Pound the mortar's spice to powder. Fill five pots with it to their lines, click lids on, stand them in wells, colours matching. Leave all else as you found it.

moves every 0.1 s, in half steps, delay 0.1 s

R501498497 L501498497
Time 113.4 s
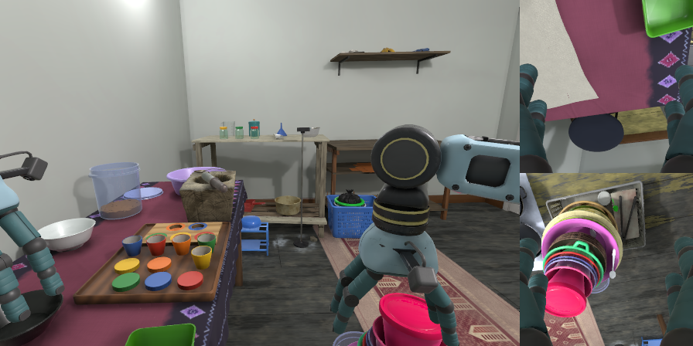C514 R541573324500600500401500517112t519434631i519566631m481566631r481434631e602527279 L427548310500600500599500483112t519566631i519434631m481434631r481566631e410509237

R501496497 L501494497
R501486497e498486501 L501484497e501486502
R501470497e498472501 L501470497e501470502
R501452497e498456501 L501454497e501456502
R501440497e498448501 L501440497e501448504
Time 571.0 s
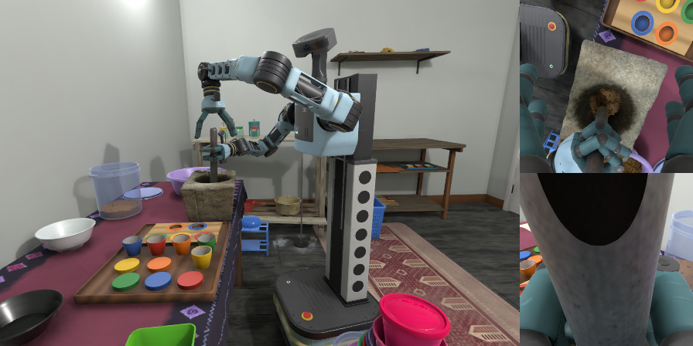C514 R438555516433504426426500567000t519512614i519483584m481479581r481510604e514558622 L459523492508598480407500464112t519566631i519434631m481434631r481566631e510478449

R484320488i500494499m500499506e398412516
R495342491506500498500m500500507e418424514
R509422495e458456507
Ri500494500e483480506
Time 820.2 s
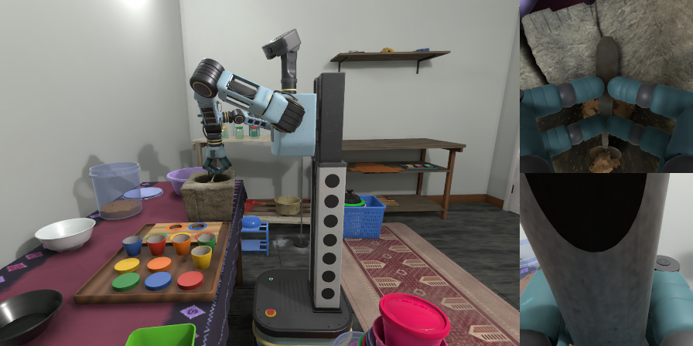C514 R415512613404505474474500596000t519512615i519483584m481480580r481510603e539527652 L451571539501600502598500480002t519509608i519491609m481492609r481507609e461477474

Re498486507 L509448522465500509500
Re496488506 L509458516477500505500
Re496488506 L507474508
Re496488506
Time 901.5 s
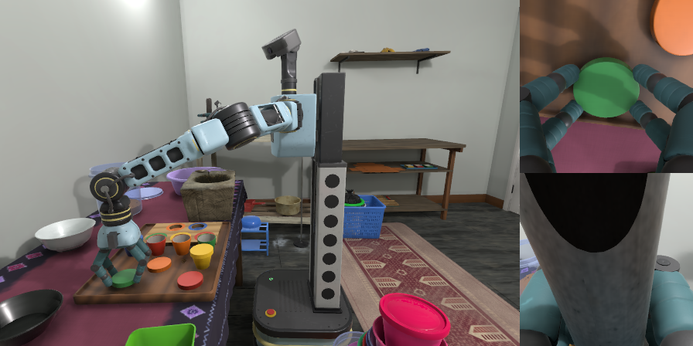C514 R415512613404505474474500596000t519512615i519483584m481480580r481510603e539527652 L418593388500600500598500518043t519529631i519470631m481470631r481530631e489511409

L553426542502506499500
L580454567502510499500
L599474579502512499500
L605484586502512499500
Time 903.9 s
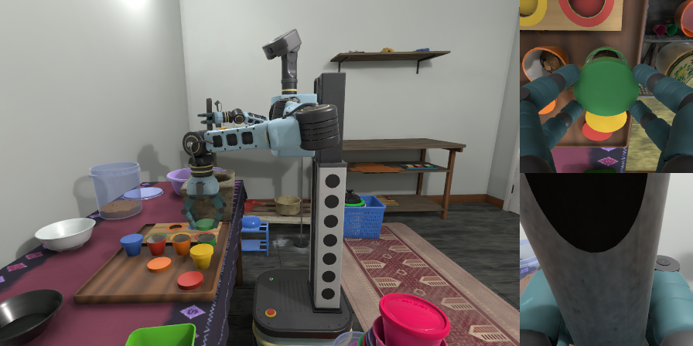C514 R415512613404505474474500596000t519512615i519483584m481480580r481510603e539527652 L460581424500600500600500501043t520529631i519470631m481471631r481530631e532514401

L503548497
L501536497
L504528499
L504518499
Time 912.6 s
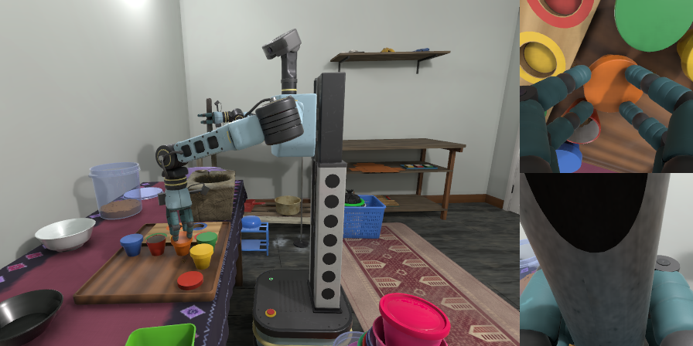C514 R416512613404505474474500596000t519512615i519483584m481480580r481510603e539526652 L441587424500600500548500412026t519523629i519481629m481481629r481518629e511510401

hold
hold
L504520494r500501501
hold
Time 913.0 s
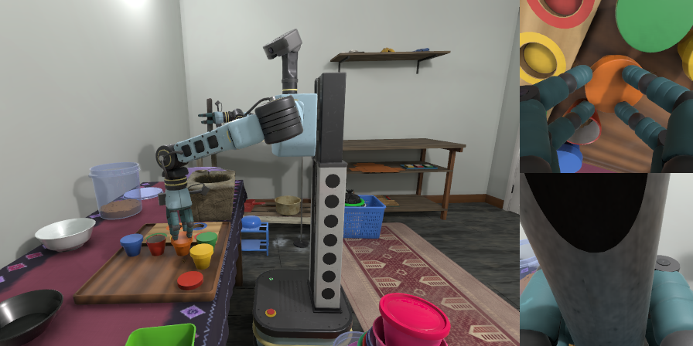C514 R416512614404505474474500596000t519512615i519483584m481480580r481510603e539526652 L441587424501600499548499412024t519521629i519480630m481481629r481516629e510510401

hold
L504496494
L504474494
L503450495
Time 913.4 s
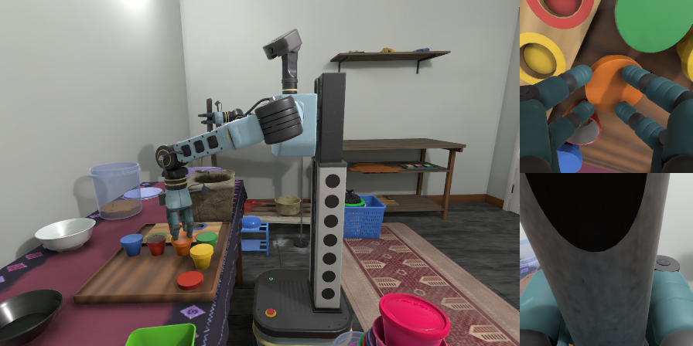C514 R415512613404505474474500596000t519512615i519483584m481480580r481510603e539526652 L441586424501600500548499412023t519520630i519481630m481482629r481516629e511510401

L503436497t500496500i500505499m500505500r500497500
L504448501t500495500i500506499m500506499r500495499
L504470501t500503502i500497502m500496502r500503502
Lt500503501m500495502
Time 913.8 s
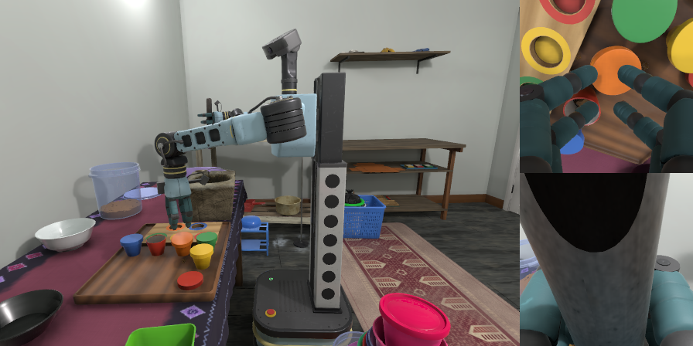C514 R416512613404505474474500596000t519512615i519483584m481480580r481510603e539527652 L442578424500600500548500412015t519516630i519486629m481486629r481514629e514510400

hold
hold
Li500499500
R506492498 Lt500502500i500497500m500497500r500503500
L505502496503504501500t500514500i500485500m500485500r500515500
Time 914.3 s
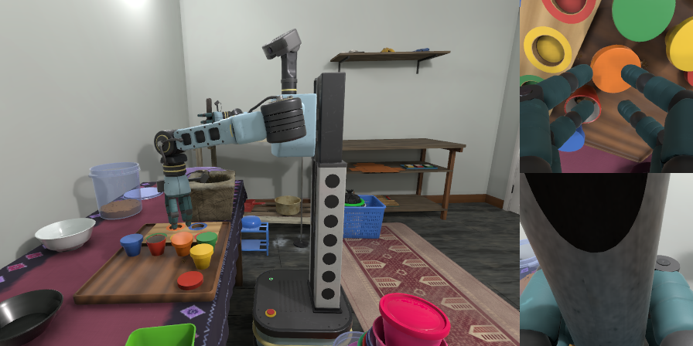C514 R415512613404505474474500596000t519512615i519483584m481480580r481510603e539527652 L442578424500600500548500412023t519520631i519481631m481480631r481519631e514510400

L506504492505512503500t500517500i500482500m500482500r500518500
L507506489508518506500
L508508487510520505500
L508508487511520507500
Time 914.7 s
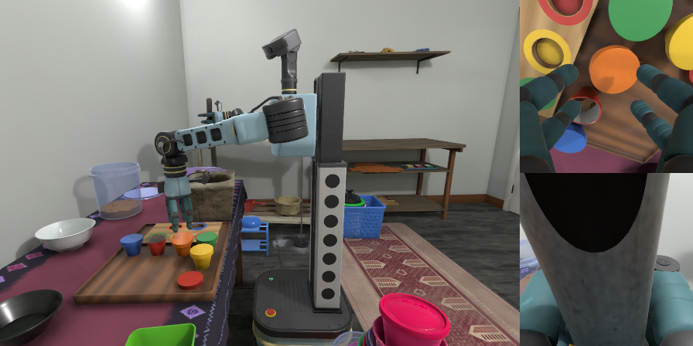C514 R416512613404505474474500596000t519512615i519483584m481480580r481510603e540527652 L442578423498600503542503409055t519536631i519465631m481465631r481535631e516510400

L508508487510520505500
L508508487510522505500
L508508487510522505500
L508510487510522505500
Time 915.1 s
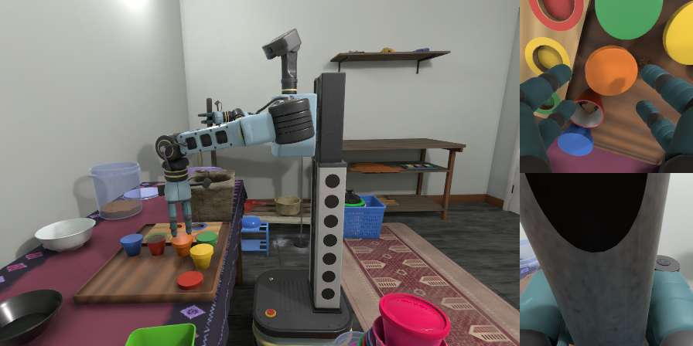C514 R416512613404505474474500596000t519512615i519483584m481480580r481510603e540527652 L443580421496600509531510405058t519537631i519463631m481463631r481537631e519510400

L509510489510520505500
L507516489508516504500
L504522494506512504500
L504526499
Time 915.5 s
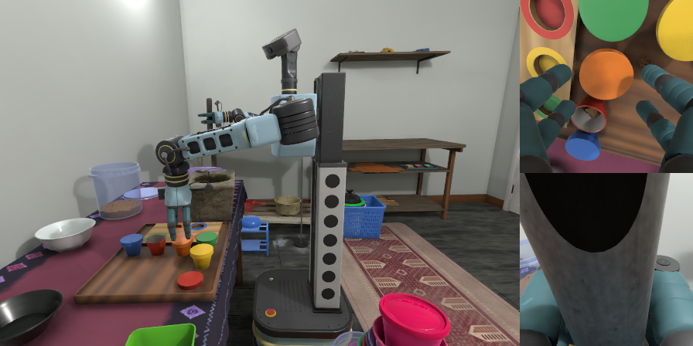C514 R416512613404505474474500596000t519512615i519483584m481480580r481510603e540527652 L444582420495599515520515403058t519537631i519463631m481462631r481537631e520510400

L503528501
L503528503
L501526504
L501520502
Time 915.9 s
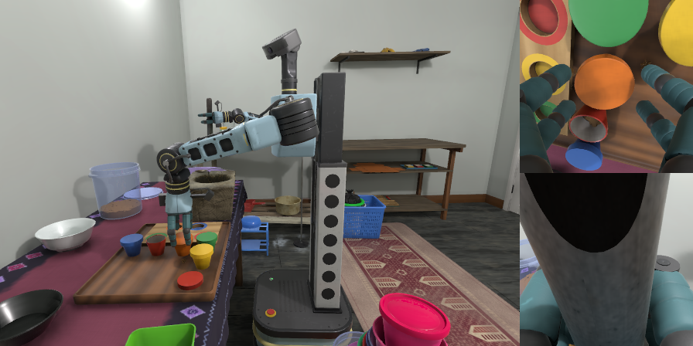C514 R416512613404505474474500596000t519512615i519483584m481480580r481510603e540527652 L444587420495599516518516403058t519537631i519463631m481462631r481537631e519511400

hold
hold
hold
L504500499
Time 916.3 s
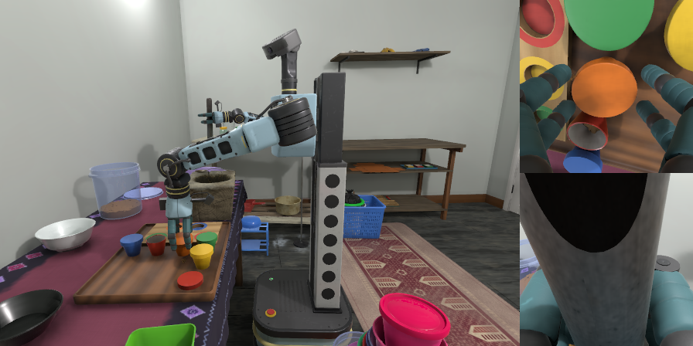C514 R416512613404505474474500596000t519512615i519483584m481480580r481510603e540527652 L443589421494599515518516403058t519537631i519463631m481462631r481537631e519511400

hold
Lt500492500i500508500m500508500r500492500
Lt500488500i500512500m500512500r500488500
Lt500488500i500512500m500512500r500488500
Lt500492500i500512500
Lt500499500i500504499m500505499r500496499
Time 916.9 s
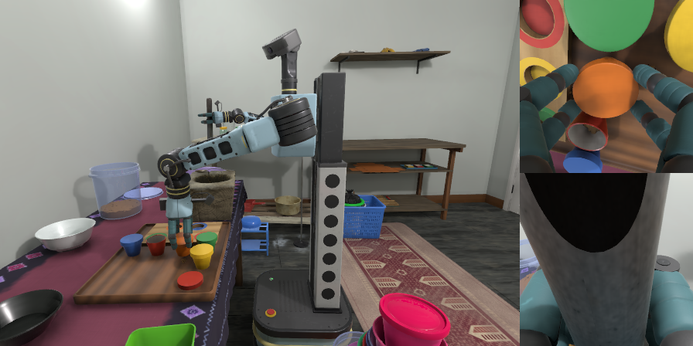C514 R416512613404505474474500596000t519512615i519483584m481480580r481510603e540527652 L443589421494599515518516403044t519529631i519469632m481468632r481531632e519511400

Lt499495499i500509498m500510498r500491498
Lt499492498i500514496m500515497r500485496
hold
Lm500514497
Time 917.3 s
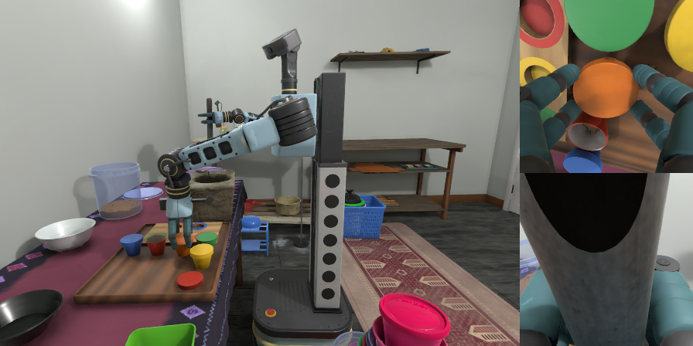C514 R416512613404505474474500596000t519512615i519483584m481480580r481510603e540527652 L443589421494599515518516403042t519529631i519471631m481469631r481530631e519511400

Lt500492498
Lr500486497
hold
L502496499
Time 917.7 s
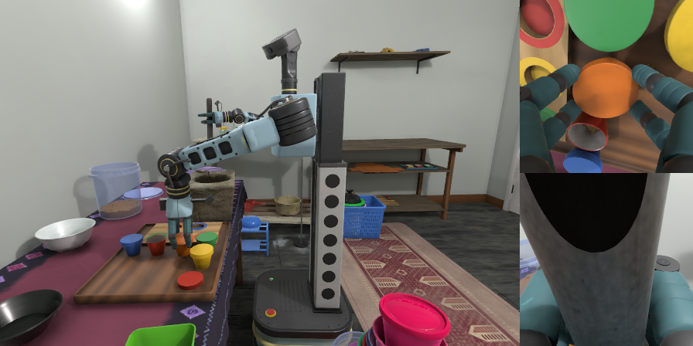C514 R416512613404505474474500596000t519512615i519483584m481480580r481510603e540527652 L443589421494599515518516403042t519529631i519471631m481469631r481530631e519511400

L503488497
L503476497499500498500
L501464502492500496500
L497456509484500495500
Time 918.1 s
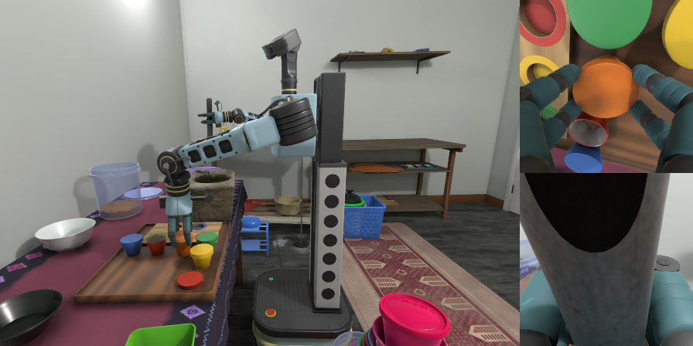C514 R416512613404505474474500596000t519512615i519483584m481480580r481510603e540527652 L443586421495599514518515403042t519529631i519471631m481469631r481530631e519510400

L493450517477500493500
L492452520474500492500
L494464514481500493500
hold
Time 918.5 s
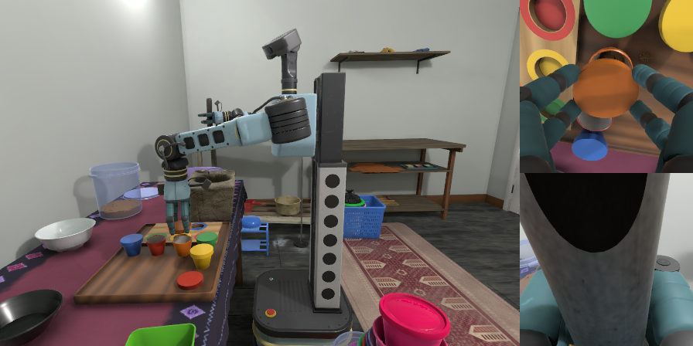C514 R416512613404505474474500596000t519512615i519483584m481480580r481510603e540527652 L442578423500600501518502402042t519529631i519471631m481469631r481530631e515510400

hold
hold
hold
L506524494
L509546489
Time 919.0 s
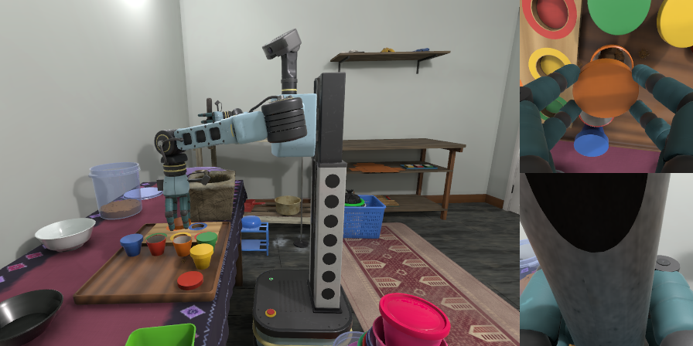C514 R416512613404505474474500596000t519512615i519483584m481480580r481510603e540527652 L442578423500600500518500402042t519529631i519471631m481469631r481530631e514510400

L511554488
L509544489
L506532494
L505524496
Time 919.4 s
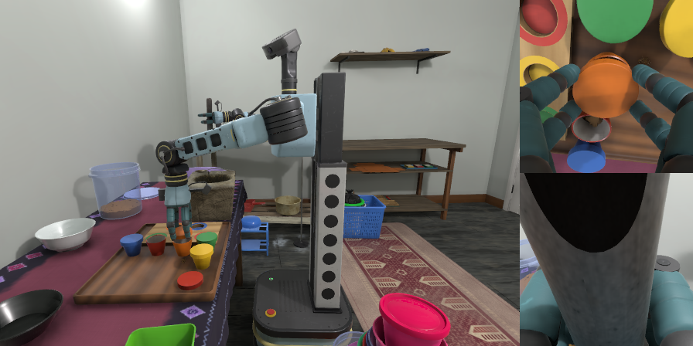C514 R416512613404505474474500596000t519512615i519483584m481480580r481510603e540527652 L443586422500600500518500402042t519529631i519471631m481469631r481530631e514510400

L504520499
L502516499
L501510497
L503506497
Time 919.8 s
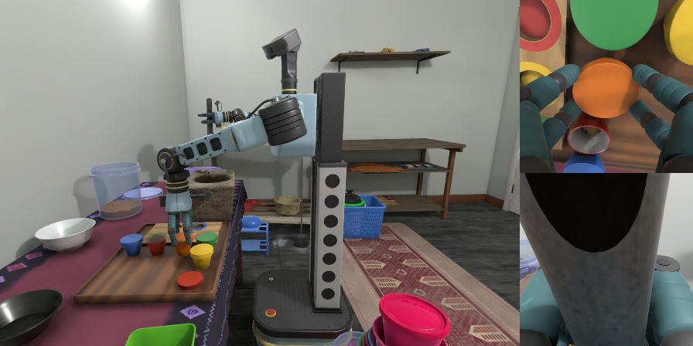C514 R416512613404505474474500596000t519512615i519483584m481480580r481510603e540527652 L443589422500600500518500402042t519529631i519471631m481469631r481530631e513510401

hold
hold
Lt500494499i500510498m500510498r500490498
Lt500498499i500503499m500504499r500497499
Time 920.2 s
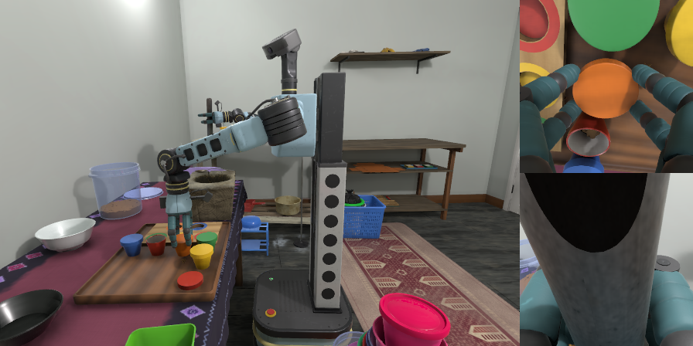C514 R416512613404505474474500596000t519512615i519483584m481480580r481510603e540527652 L443589422500600500518500402042t519529631i519470631m481469631r481530631e513510401

Lt500501500i500499500m500499500r500501500
Lt500503500i500497500m500497500r500503500
Lt500505500i500495500m500495500r500505500
Lt500509500i500492500m500493500r500508500
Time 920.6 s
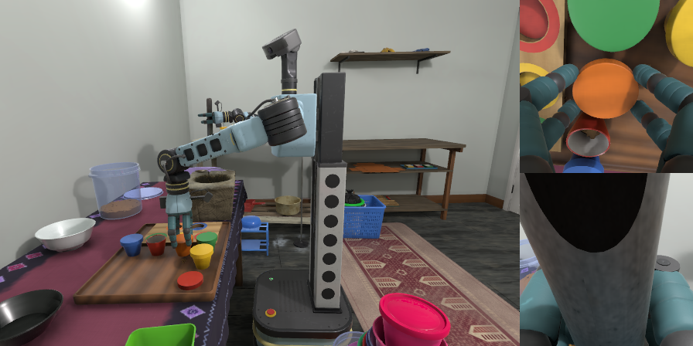C514 R416512613404505474474500596000t519512615i519483584m481480580r481510603e540527652 L443589422500600500518500402047t519531631i519468631m481467631r481532631e513510401

Lr500506500
Lt499504501i500496500m500498500r500503500
Li500499500
hold
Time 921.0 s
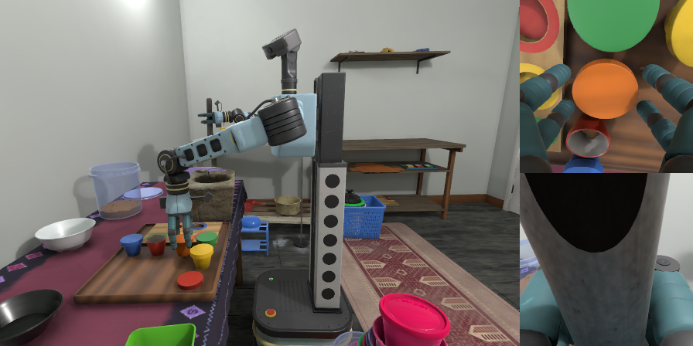C514 R416512613404505474474500596000t519512615i519483584m481480580r481510603e540527652 L443590422500600500518500402060t518538631i519462631m481462631r481538631e513510401

L502494499t500499500
L503468497501498502500
L504444494501494502500i500501500
L510444484500482500500
L515460474500470500500
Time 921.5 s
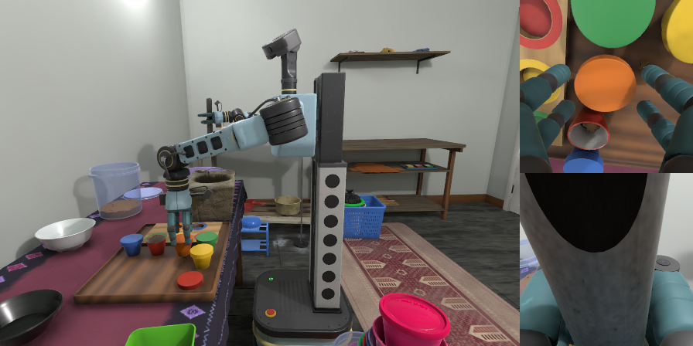C514 R416512613404505474474500596000t519512615i519483584m481480580r481510603e540527652 L443584421500600500520500402059t519537631i519462631m481462631r481538631e516510400

L517482463500460500500
L516492459500454500500
L518498457500452500500
L518500458500452500500
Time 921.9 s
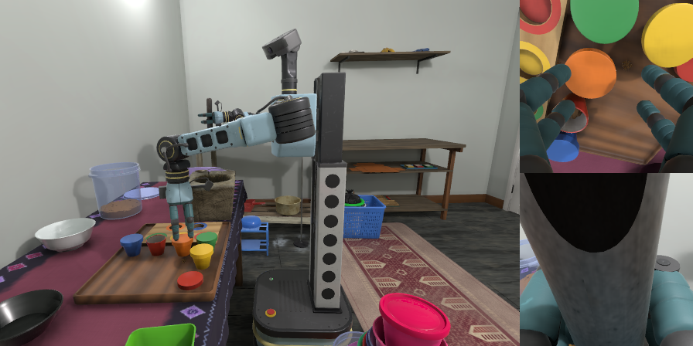C514 R416512613404505474474500596000t519512615i519483584m481480580r481510603e540527652 L445581416500600500541500409059t519537631i519462631m481462631r481538631e520510400

L520502458500452500500e521506501
L520502458500452500500e521506501
L520500458500452500500e521508501
L518500458500452500500
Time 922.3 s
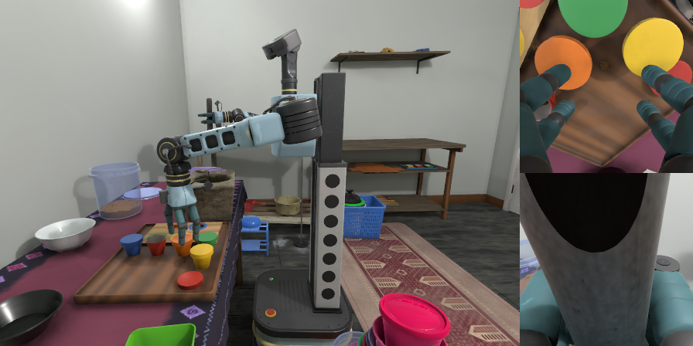C514 R416512613404505474474500596000t519512615i519483584m481480580r481510603e540527652 L448581409500600500565500424059t519537631i519462631m481462631r481538631e524511400

L518500458500452500500
L520500458500452500500
L520500458500452500500
L520500458498452501500
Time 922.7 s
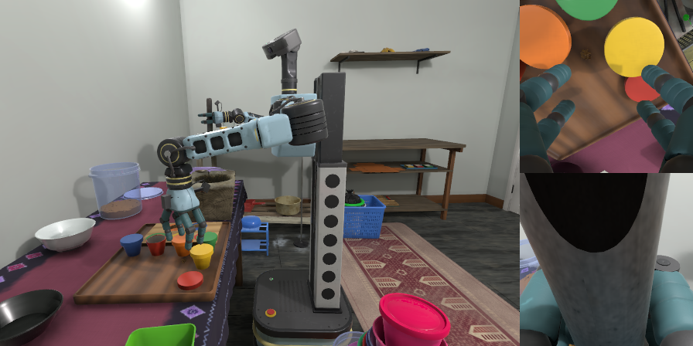C514 R416512613404505474474500596000t519512615i519483584m481480580r481510603e540526652 L451581403500600500583500444059t519537631i519462631m481462631r481538631e527511400

L518502458498452501500
L519502460498452501500
L518500458500452500500
L520500458500452500500
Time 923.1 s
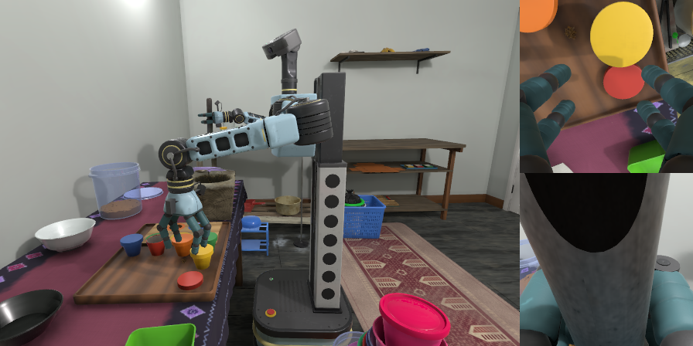C514 R416512613404505474474500596000t519512615i519483584m481480580r481510603e540526652 L453581396500600500595500469059t519537631i519462631m481462631r481538631e529511400

L520500458500452500500
L519502460500454500500
L514500472501466502500e507510502
Le504508501
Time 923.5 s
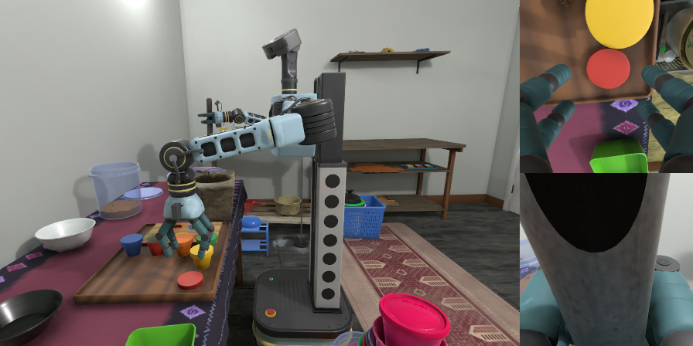C514 R416512613404505474474500596000t519512615i519483584m481480580r481510603e540526652 L456582390500600500600500496059t519537631i519462631m481462631r481538631e531511400

hold
hold
hold
L502522499
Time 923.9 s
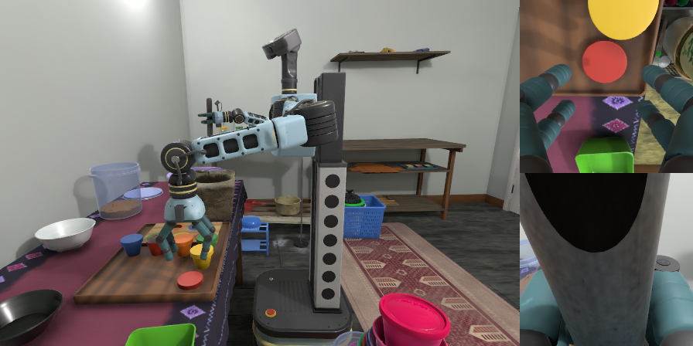C514 R416512613404505474474500596000t519512615i519483584m481480580r481510603e540526652 L457581389500600500600500501059t519537631i519462631m481462631r481538631e531512401

L501544497
L503562497
L501566497
L502568499
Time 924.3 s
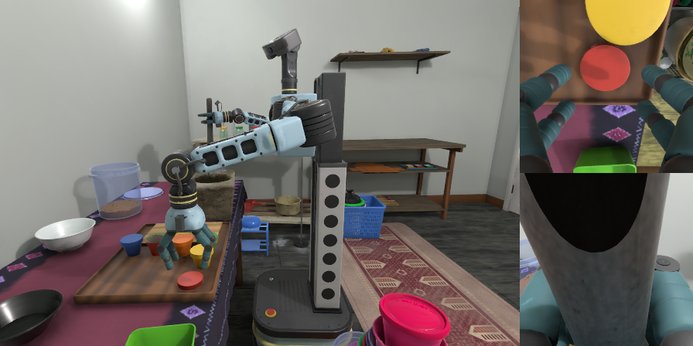C514 R416512613404505474474500596000t519512615i519483584m481480580r481510603e540526652 L456590388500600500600500501059t519537631i519462631m481462631r481538631e529511400

L504564499
L504546499
L504524499
hold
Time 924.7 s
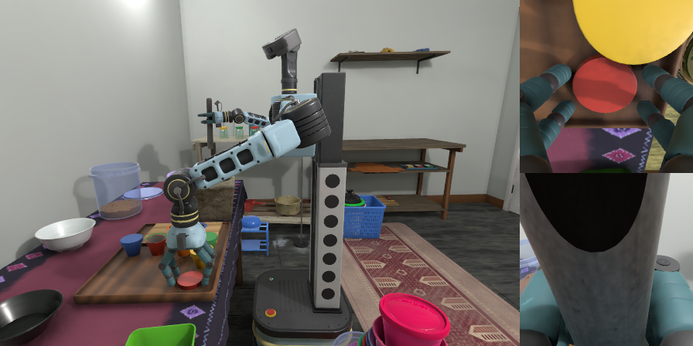C514 R416512613404505474474500596000t519512615i519483584m481480580r481510603e540526652 L457599388500600500600500501059t519537631i519462631m481462631r481538631e525511400

hold
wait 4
L500498500
hold
hold
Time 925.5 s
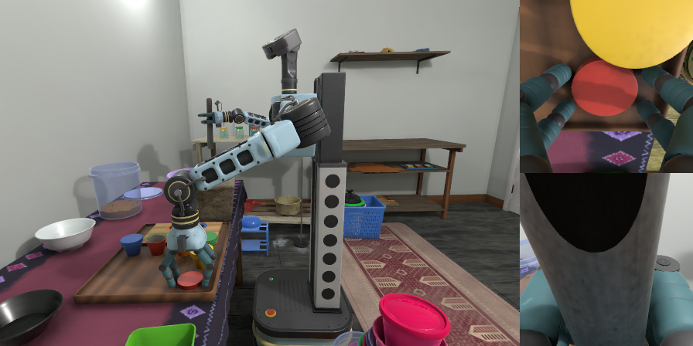C514 R416512613404505474474500596000t519512615i519483584m481480580r481510603e540526652 L456599389500600500600500501059t519537631i519462631m481462631r481538631e525511400

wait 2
Lt500488500i500512500m500512500r500488500
hold
Lt500488500i500512500m500512500r500488500
Lt500499499i500502499m500501499r500495499
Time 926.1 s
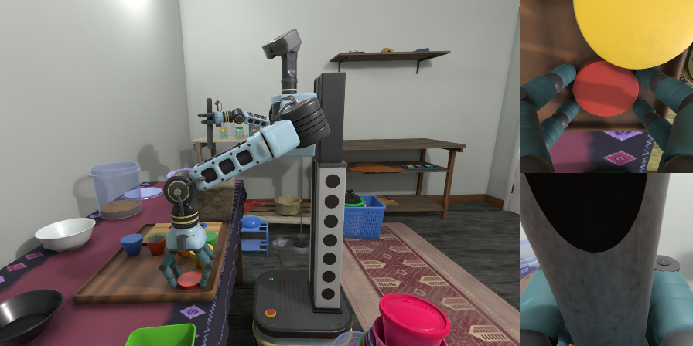C514 R416512613404505474474500596000t519512615i519483584m481480580r481510603e540526652 L456599389500600500600500501045t519530632i519469632m481468632r481531632e525511400

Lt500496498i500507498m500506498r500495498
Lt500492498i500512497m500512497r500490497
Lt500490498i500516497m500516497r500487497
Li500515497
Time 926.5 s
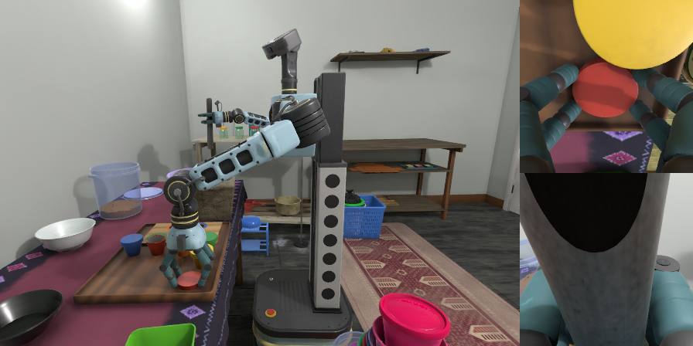C514 R416512613404505474474500596000t519512615i519483584m481480580r481510603e540526652 L456599389500600500600500501043t519529631i519470631m481469631r481530631e525511400

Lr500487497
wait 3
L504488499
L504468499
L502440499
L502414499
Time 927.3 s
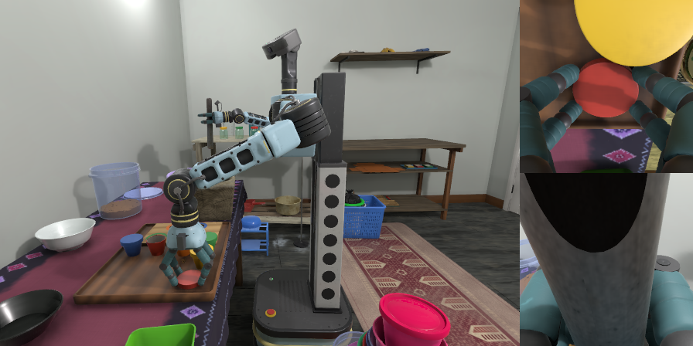C514 R416512613404505474474500596000t519512615i519483584m481480580r481510603e540526652 L456596389500600500600500501043t519529631i519470631m481469631r481530631e527511400

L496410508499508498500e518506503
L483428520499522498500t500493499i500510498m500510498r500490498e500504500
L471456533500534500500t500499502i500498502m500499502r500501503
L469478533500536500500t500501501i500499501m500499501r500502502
